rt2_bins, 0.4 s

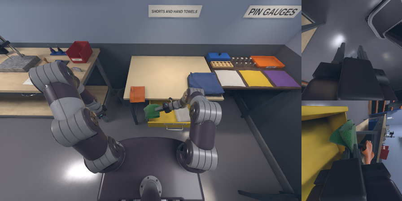R 442 -52 802, 0 88 -48, 0 48 88, 13. L 335 350 893, 1 0 -100, -82 -58 -1, 41. Base. Head 0 56. Camera 14 1 1592, 56 0 -83, 0 -100 0

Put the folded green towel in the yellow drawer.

0 129 123 121 126 128 128 238 128 128 128 128 128 128 145 128 128 128 128 128
